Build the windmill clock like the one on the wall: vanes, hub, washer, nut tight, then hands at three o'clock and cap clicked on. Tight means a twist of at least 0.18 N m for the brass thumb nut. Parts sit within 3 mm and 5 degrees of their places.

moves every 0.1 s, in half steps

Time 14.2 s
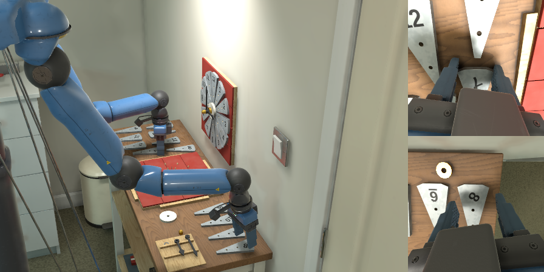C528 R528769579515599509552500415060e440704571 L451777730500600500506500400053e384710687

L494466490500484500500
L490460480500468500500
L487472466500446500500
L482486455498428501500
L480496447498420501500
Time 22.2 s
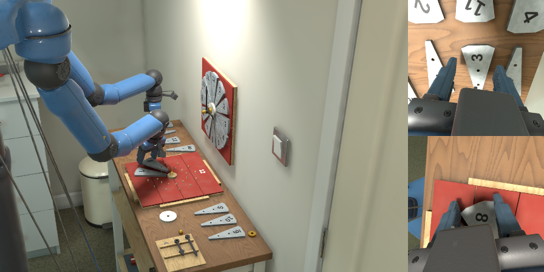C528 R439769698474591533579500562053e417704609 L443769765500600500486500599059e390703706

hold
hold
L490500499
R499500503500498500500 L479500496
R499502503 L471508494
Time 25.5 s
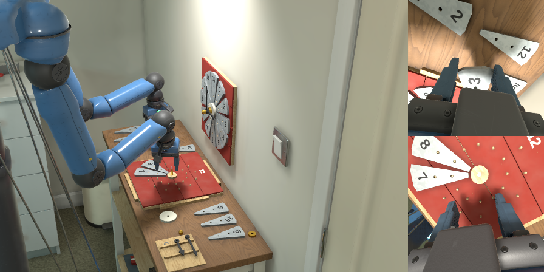C528 R464757661503596529599500489059e410713587 L448761733500600500588500548053e382711688

R570502395487564501500 L525502424500584500500
R570502395488564503500 L525500424497584499500
R571502397489562504500 L525500424497584499500
R571500397490562506500 L525500424500586500500
R571500397491564508500 L526500426500584500500
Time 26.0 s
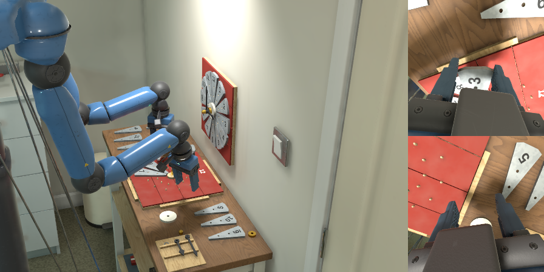C528 R482757636512598516580501439059e411713581 L454761714500600501597500476053e381712681

R569504398491564508500 L526500426498584501500
R565518402491560508500 L525500424498584501500
R559532413494552509500 L525498424499584498500
R546544433496540505500 L525498424499584498500
R530548456497526502500 L525500424500584500500
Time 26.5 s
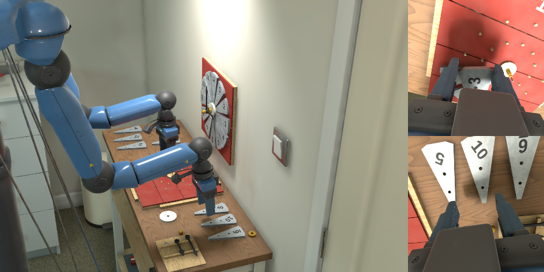C528 R499765610509599504537500407059e419712579 L462761690500600500542500409053e383712676

R514536480497512502500 L525500424500584500500
R503520493498504501500 L525498424498586501500
R499510498 L523500426498586501500
L523500426500584500500
L525498424499584498500
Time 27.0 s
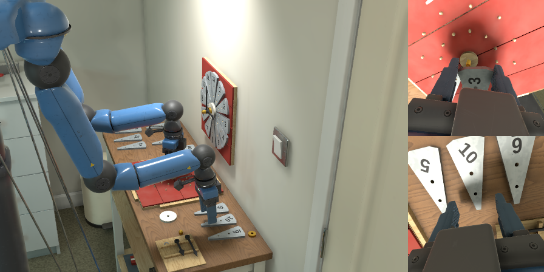C528 R500769608508600503533500406059e420712579 L468761669500600501462501407053e388711671

L526498423497584499500
L526500423498584501500
L523500426500584500500
L523504430499580498500
R500498500 L522510435500574500500
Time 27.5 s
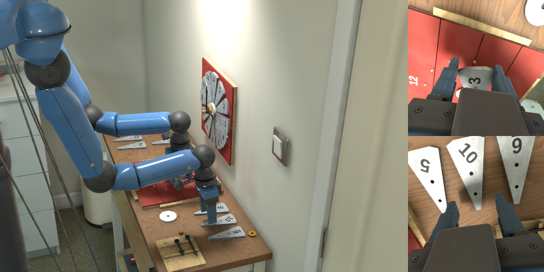C528 R500769608509600503534500406059e420712579 L475762649500600500408500462053e396707665

L515526451500556500500
L511540468499536498500
L506536482499520498500
L501522495
hold
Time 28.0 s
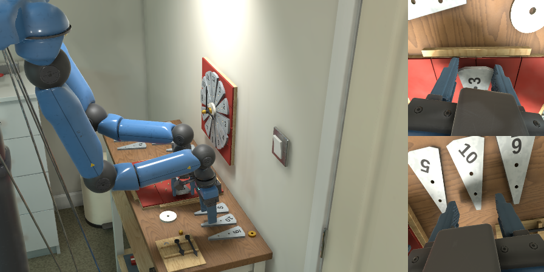C528 R500769608509600503534500406059e420712579 L478770642500600500401500486053e400705661

L498502501
R500500500 L500500500
hold
hold
R507500503500500500482 L499498503500502500500
R513500506 L499500503
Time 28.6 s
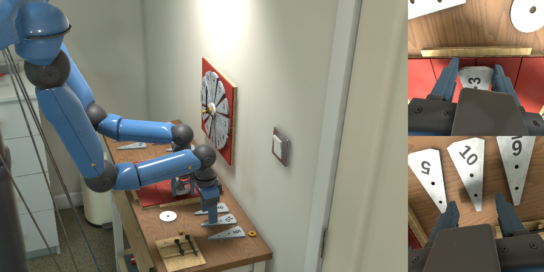C528 R501769609509600503534500406059e421711579 L477770643500600500401500487053e400705661

R523502507 L498502501
R528506509 L498506501
R520516506 L500510500
R511526503 L500514500
R503530501 L500510500
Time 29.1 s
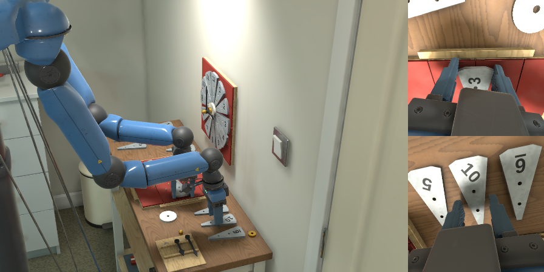C528 R506773610508600503534500406041e426709581 L477772643500600500401500487053e400705662

R500528500 L500506500
R498520501
R500512500
L498500501
hold
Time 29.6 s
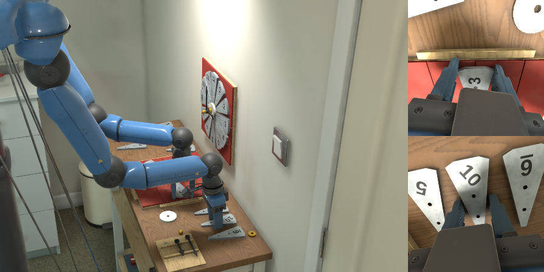C528 R506777611508600503534500406041e427709581 L477773643500600500401500487053e400705662

R500502500
hold
hold
R500502500500500500484 L500500500500500500510
L500500500500500500506
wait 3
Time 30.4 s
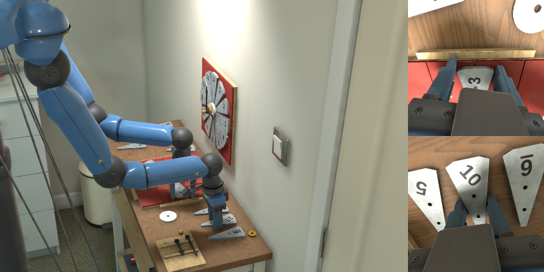C528 R506777611508600503534500406035e427709581 L477773643500600500401500487059e400705662

hold
L502496499
L500488500
R500498500 L499472503
R500492500 L495454508500496500500
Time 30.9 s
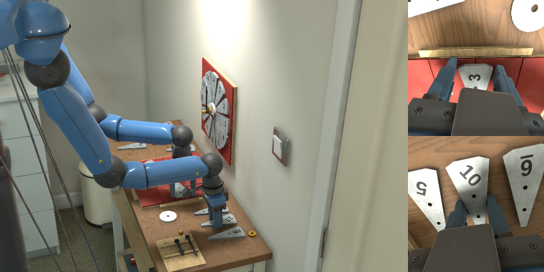C528 R506777611508600503534500406034e427709581 L477770643500600500401500487059e399705662

R499474503 L488446523500486500500
R499450505500498500500 L475454548501472502500
R496436524500492500500 L462470572499458503500
R493436551500484500500 L454486593500446500500
R488450580500474500500 L446498605500438500500
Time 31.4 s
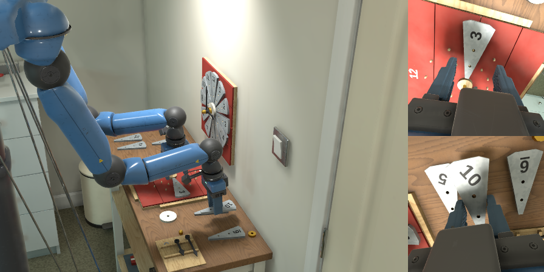C528 R506766614509600504538500407034e427709583 L471760656500600500408500462059e390710668

R481470605500466500500 L444502609500436500500
R475488618500462500500 L444502609501436502500
R467496620500460500500 L444500609501436502500
R461498617500458500500 L446500607500436500500
R455500616503458501500 L446500607500436500500
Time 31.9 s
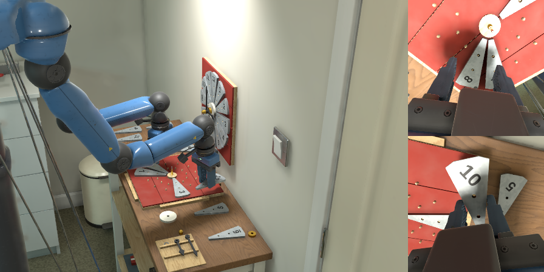C528 R498760647507600505570499429034e430704596 L454760689500600499452499412059e376714675

R450500614503460501500 L444500609501436502500
R443498611500460500500 L445500610503436501500
R439498607500458500500 L445502610503436501500
R435500605500458500500 L447500609501436502500
R434502596502462499500 L447502606501438502500
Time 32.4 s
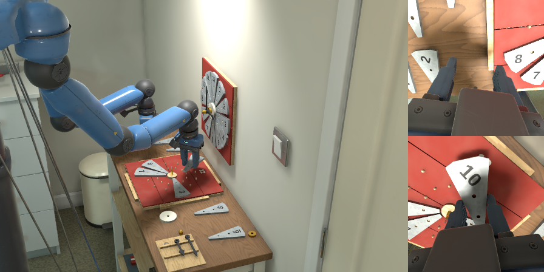C528 R481761678504600508592499461034e429698612 L438760719500600499513499401059e371714678

R436504583503466501500 L450508603501440502500
R449516563501474502500 L458520586503450501500
R467534538500484500500 L469536561503464501500
R484540517500492500500 L482540536500478500500
R496530505 L494528518
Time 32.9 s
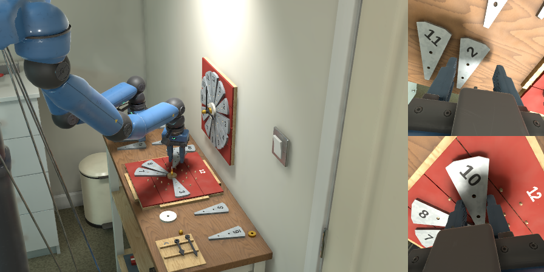C528 R469766693502600508598500482034e427692622 L428766738500600499550499414059e371714683

R500516500 L500516504503498501500
hold
R500500500
R500500500
hold
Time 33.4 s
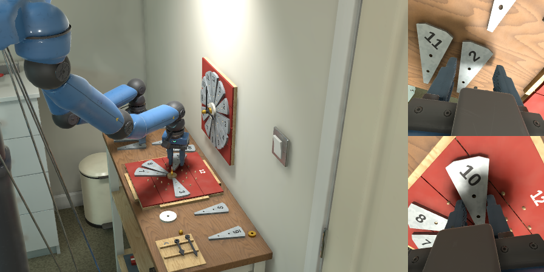C528 R469770693502600508598500482034e428691622 L428769739500600500552500415059e371714683

hold
R500502500 L510500505
R500506500 L519500512
R500510500 L523508514
R498514501500502500500 L523520514
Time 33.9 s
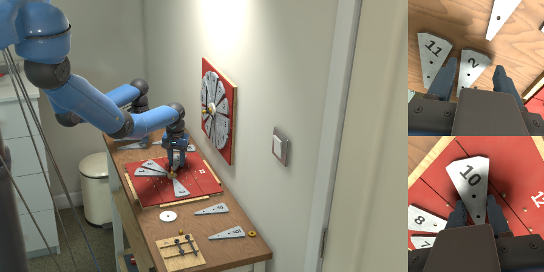C528 R469771693502600508598500482034e428691623 L431770741500600500552500415059e374713686

R498512501 L514530508
R500508500 L505536501
L500528500
R499500498 L500516500
L499508498
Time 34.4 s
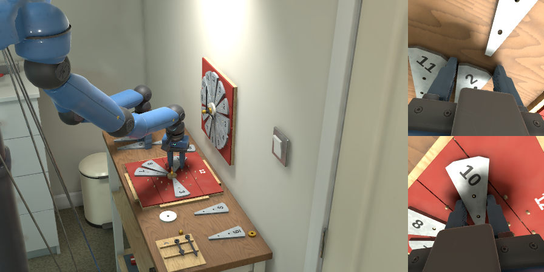C528 R469773694502600509598500481034e428690624 L433778743500600500552500415059e376712687

hold
L500502500
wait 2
R500500500500500500510 L500502500500500500485
R500500500500500500506
hold
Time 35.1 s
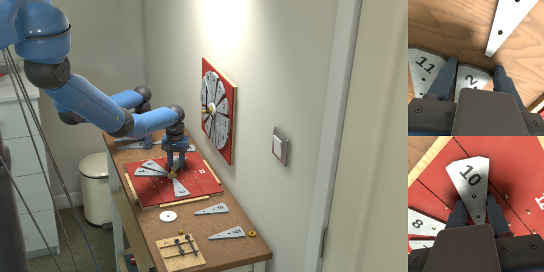C528 R469773693502600509598500481034e428690623 L433778743500600500552500415059e376712687

hold
hold
hold
hold
hold
R500496500 L500500500
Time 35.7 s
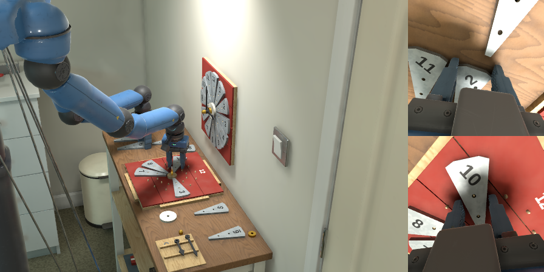C528 R469773693502600509598500481040e428690623 L433778743500600500552500415053e376712687

R500490500 L499494498
R503472498500500500520 L503478493500502500500
R505450492500502500500 L510458485500506500500
R512444477502508499500 L522442466500512500500
R524454451502518499500 L538434442500518500500
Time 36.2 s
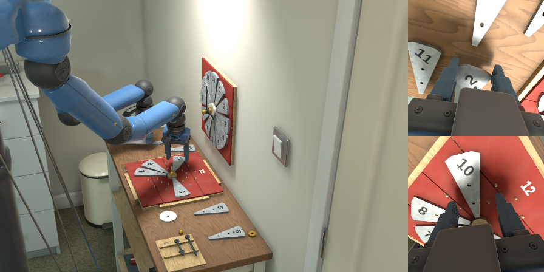C528 R471764691503600509598499478060e427694619 L436770739500600500548500412053e376713686

R539468425503528501500 L550438421500526500500
R551486406503534501500 L561448407498532501500
R558498395502538499500 L564466401498532501500
R559502392502540499500 L566484400498534501500
R559502392502540499500 L567496401499534498500
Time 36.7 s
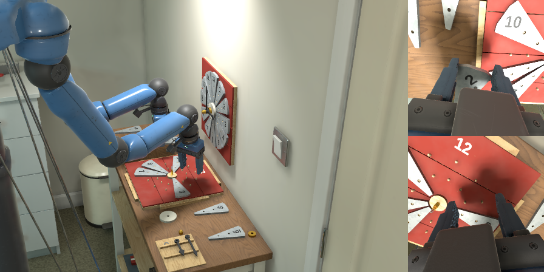C528 R486760663507599510583500445060e426704602 L454758711499600500518501402053e381712681

R560500394502540499500 L567500401499534498500
R557498393501540497500 L566500400499534498500
R557500393501540497500 L566500400499534498500
R559502392501540497500 L566500400498532501500
R559500392501540497500 L566500400498532501500
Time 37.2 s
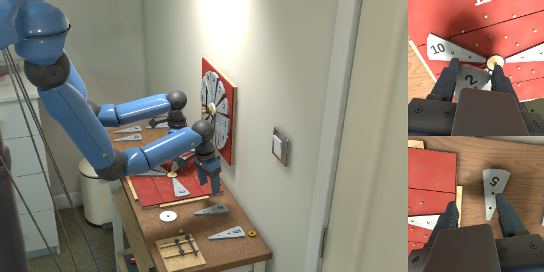C528 R502759633512599509556500417060e426708589 L472758683499600500486500401053e392709676

R557500393501540497500 L566500400499534498500
R559500392501540497500 L564500401499534498500
R556502396501538497500 L561500407499532498500
R555506401499536498500 L556500415500530500500
R545518417499530498500 L545510431500524500500
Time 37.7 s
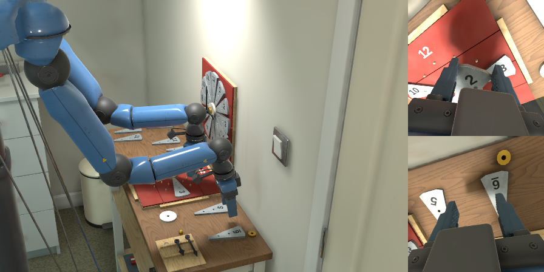C528 R518761604516599504523500403060e431707581 L489758657500600501456500410053e408701667

R532536441499522498500 L530524456499514498500
R519538465499514498500 L514538477499508498500
R506528487 L505546492
R501516497 L500540500
L499524503
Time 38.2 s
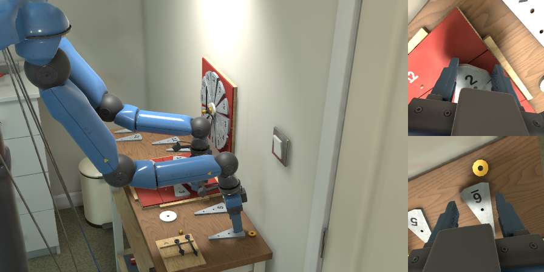C528 R522769598517598503515500401060e434706579 L492769653500600500452500413053e414697664

L500510500
L500504500
hold
L500500500
hold
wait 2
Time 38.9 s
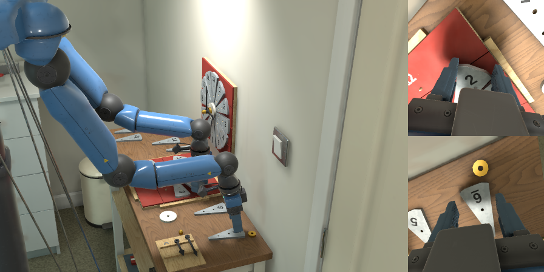C528 R522769598517598502515500401060e434706579 L492770653500600500452500412053e414697664

R508500502 L500502500
R519500505500502500500 L500506500
R525508506 L500510500
R524520504 L500514500
R515530502 L500512500
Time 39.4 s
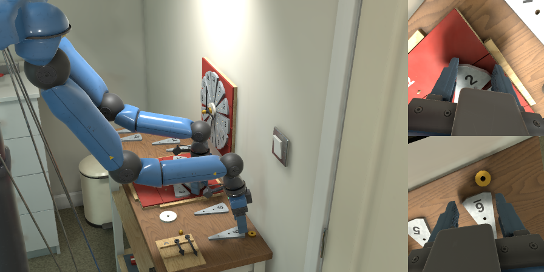C528 R527771599517598502514500401060e439704580 L492772653500600500452500412053e415696664

R504534500 L498508501
R500526500
R498516501
R498508501
hold
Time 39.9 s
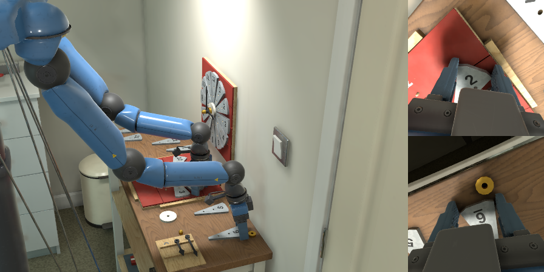C528 R527777599517598502514500401060e441702580 L492773653500600500452500412053e415696664

L500500500
hold
hold
R500502500500500500484 L500500500500500500510
L500500500500500500506
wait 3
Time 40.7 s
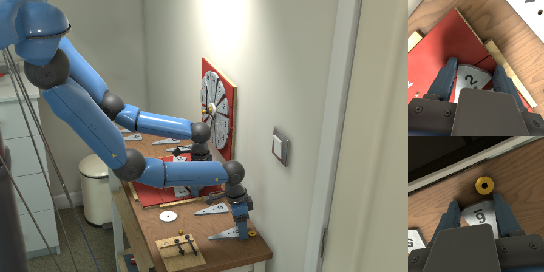C528 R527777599517598502514500401053e441702580 L492773653500600500452500412059e415696664

hold
R498496501 L500496500
R498488501500498500500 L500488500
R490472506500488500500 L498470504
R473460517500474500500 L494448509500498500500
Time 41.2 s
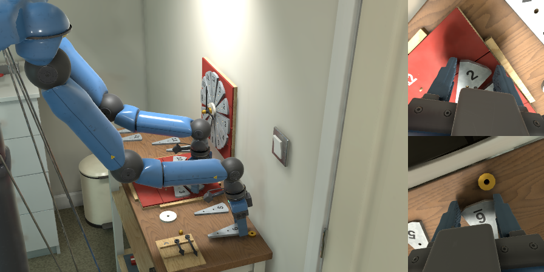C528 R526774600517598503518500402053e439703580 L492770653500600500452500412059e414697664

R451462534500456500500 L483442526500494500500
R429480550500434500500 L468454552500488500500
R416494558500420500500 L453474577500480500500
R410498564500414500500 L442490598498476501500
R408500565500412500500 L437498605499474503500
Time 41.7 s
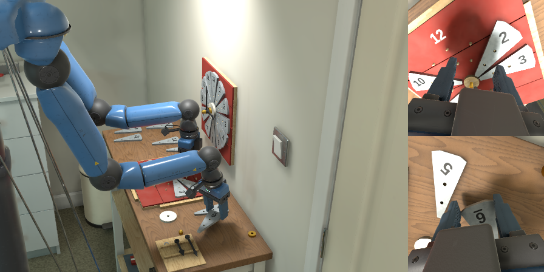C528 R504769615511598513578499438053e424710580 L480760673500600499467499406059e402705671

R408500565500412500500 L436500606501472502500
R408500565501412502500 L435502609500472500500
R407500563501410502500 L435502609500472500500
R407500563500410500500 L435500609503472501500
R408502565500412500500 L437500608503472501500
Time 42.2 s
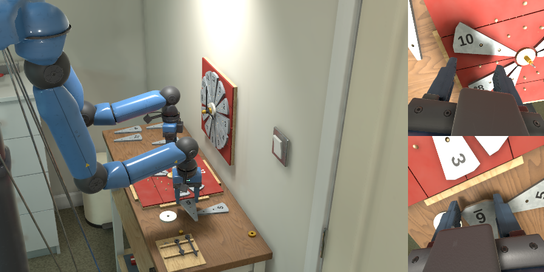C528 R481769631499598517599499511053e413713580 L464760700501600499491500400059e387711679

R408502565501412502500 L437500608501472502500
R410500564501412502500 L437502608501474502500
R410498564500412500500 L437502608501474502500
R407498563500412500500 L435500609500472500500
R407500563500412500500 L435500609500472500500
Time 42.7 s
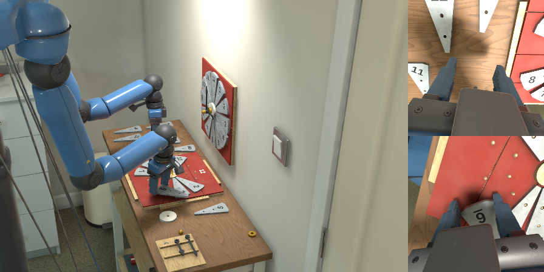C528 R455769648486599510557500582053e409713584 L446760730500600499517499401059e380712686

R410500564500412500500 L437500608503472501500
R419500559500420500500 L438500610503472501500
R429500550501432502500 L438500610501474502500
R449500535501450502500 L437502608501474502500
R472498519500474500500 L441504603501474502500
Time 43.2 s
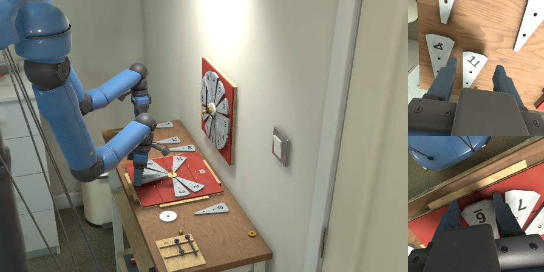C528 R434769663483599498489500599053e407712593 L427761763500600499544499410059e379709698

R488498507500490500500 L449516587502478499500
L463534562502484499500
L478540537501490502500
R502500499500500500500 L491530517
L498518504
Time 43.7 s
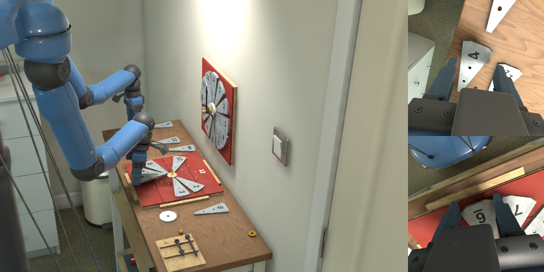C528 R433769664483599498486500599053e407711593 L419768775500600499554499416059e379706706

L500506500
hold
hold
hold
R500502500 L510500505
R500506500 L521502511
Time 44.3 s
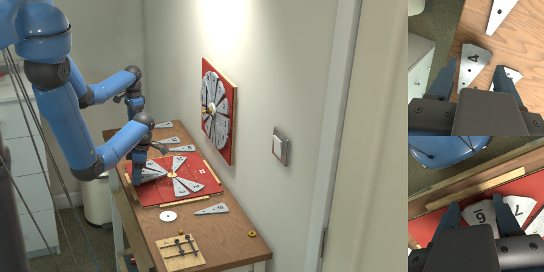C528 R433770664483599498486500599053e407711594 L420769776500600500554500416059e380706707

R500512500 L525508515
R500514500 L524518513
R500512500 L515528510
R500508500 L504534502
L500528500
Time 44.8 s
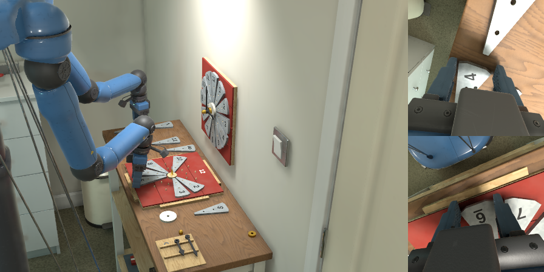C528 R433773664483599498486500599053e407711594 L425776778500600500554500416059e384702712

L499518498
L500508500
L500504500
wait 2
R500502500500500500510 L500502500500500500485
R500502500500500500506
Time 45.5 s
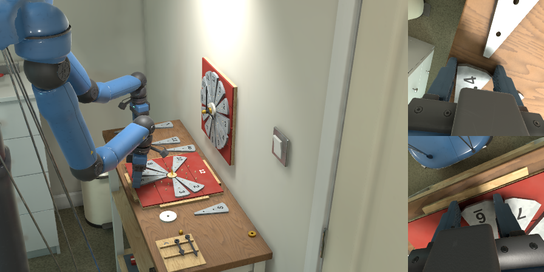C528 R433773664483599498486500599053e407711594 L425778778500600500554500416059e384702712

hold
hold
R499502498
hold
hold
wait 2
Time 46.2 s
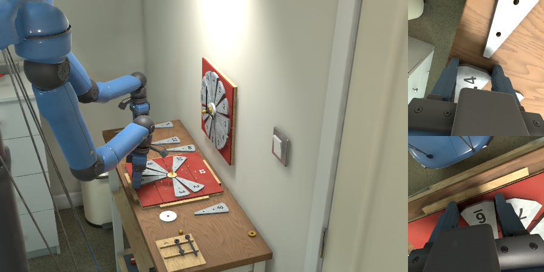C528 R433773664484599498486500599059e407711594 L425778778500600500554500416053e384702712

hold
R500496500 L500498500
R500488500 L499492498
R503476498500506500500 L501474490500504500500
R509464495500512500500 L506452475500510500500
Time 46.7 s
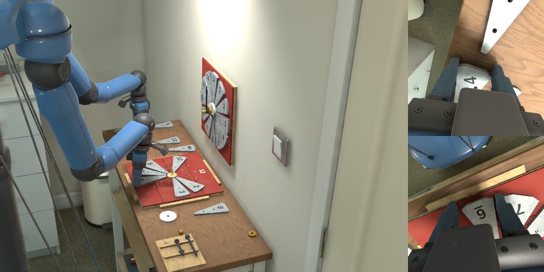C528 R433770664483599498488500599059e407712593 L425775778500600500553500415053e383703711

R522466489500528500500 L512438451500522500500
R540482481500548500500 L520436420500534500500
R556494473500564500500 L527448397500544500500
R569498470501578497500 L530470384498550501500
R573500470500584496500 L530488379498554501500
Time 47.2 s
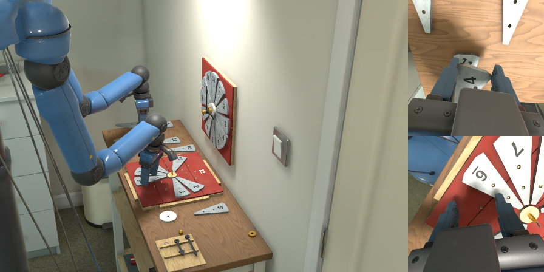C528 R448765657486599507545499589059e409712589 L432761752500600501516501401053e379710694

R572500468499584498500 L530498379498554501500
R570500469497584499500 L530500379497554499500
R572500468497586499500 L529500377497554499500
R573498470498586497500 L531502376500556500500
R572500468496586498500 L532502378500556500500
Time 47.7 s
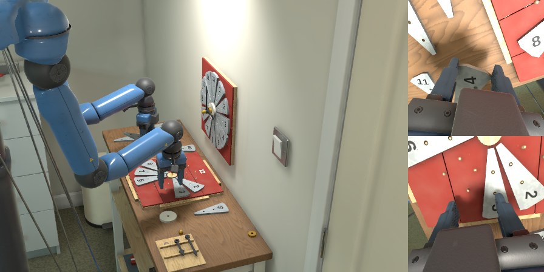C528 R468765649496599513596500528059e412712586 L440761718500600501465501406053e372714680

R572500468497586499500 L532500378497554499500
R574500467497584499500 L532500378497554499500
R575498469497584499500 L530502379498554501500
R572500468498586501500 L529502377498554501500
R572498468498586501500 L532500378497554499500
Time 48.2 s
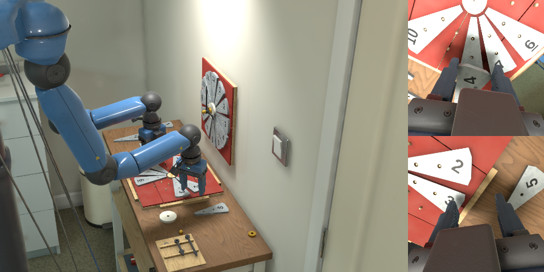C528 R488765640506599510585500448059e419710587 L448761685500600500423500436053e370715673

R572498468498586501500 L532500378499554498500
R572498468498584501500 L532500378500554500500
R569500470498582501500 L531500376498554501500
R561502473498572501500 L531500381497552499500
R546506479498554501500 L528500392497548499500
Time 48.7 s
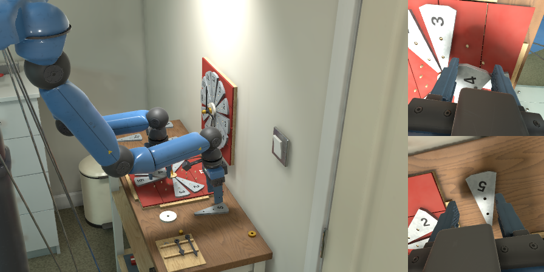C528 R507766632509600503528500404059e431705590 L457761652500600500402500481053e378713668

R529510487500534500500 L523502414498538501500
R512516493500518500500 L514506442500526500500
R502514499 L507518470499514498500
R498506501 L503536489
L501538497
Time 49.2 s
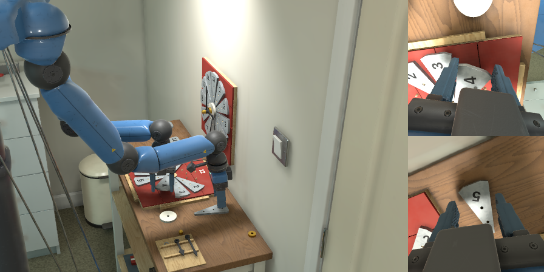C528 R510769630509600501516500401059e435704591 L460767642500600500400500498053e383712664

L500528500
L500516500
L500508500
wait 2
L500498500
hold
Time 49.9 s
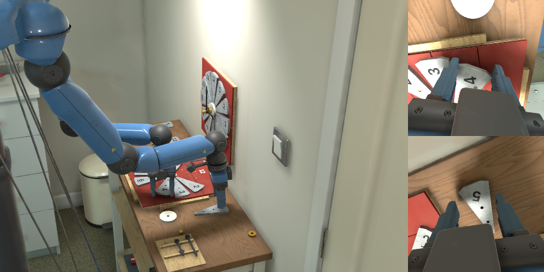C528 R509769630509600501516500401059e435704591 L460770642500600500400500498053e383712664

hold
R511500503 L500502500500502500500
R521500504 L499506498
R525508506500502500500 L500510500
R523520507 L500514500
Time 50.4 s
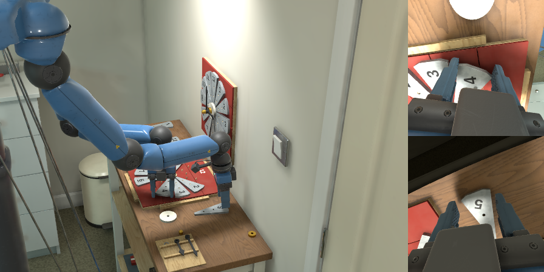C528 R514770632509600501515500401059e438701593 L460772641500600500400500499053e383712664

R516530504 L500512500
R504534500 L500508500
R499528498
R500516500
R500506500
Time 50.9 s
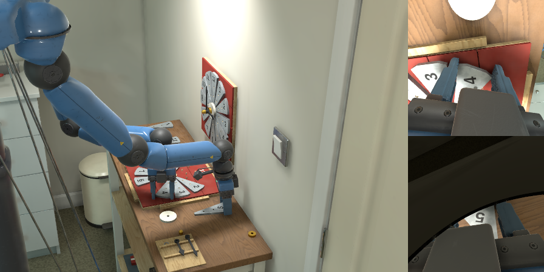C528 R515777632509600501515500401059e442699595 L460773641500600500400500499053e383712664

R500502500
hold
hold
R500502500500500500485 L500500500500500500510
L500500500500500500506
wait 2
